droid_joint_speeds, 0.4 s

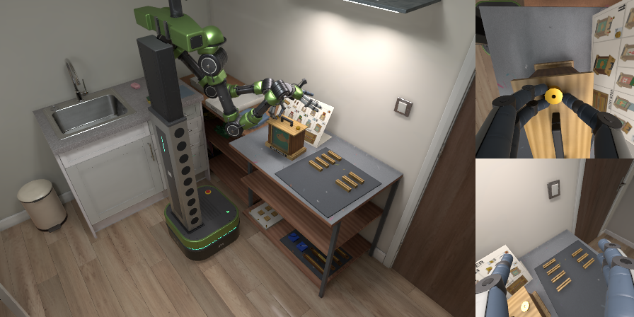R joints 56 10 133 57 -94 77, 472 -560 450, 71 -50 -50, -57 -82 0, 126, tips 0 -75 146, 12 74 147, -12 74 147. L joints -54 34 70 -29 -77 -132, 494 -262 210, 0 -1 -100, 99 -10 0, 19, tips 0 20 144, 12 -20 147, -12 -14 146. Torso joints 734. Base. Camera -762 -1574 1331, 45 63 -63, 79 -61 -4

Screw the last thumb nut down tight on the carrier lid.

[0.00, 0.00, -0.01, 0.00, 0.00, 0.00, 0.00, 0.000, 0.000, 0.000, 0.000, 0.000, 0.000, 0.000, 0.000, 0.000, 0.00, 0.01, -0.02, 0.00, 0.00, 0.01, 0.73, 0.000, 0.013, 0.003, 0.000, -0.016, -0.002, 0.000, -0.032, 0.002, 0.000, 0.000, 0.000, 0.000]
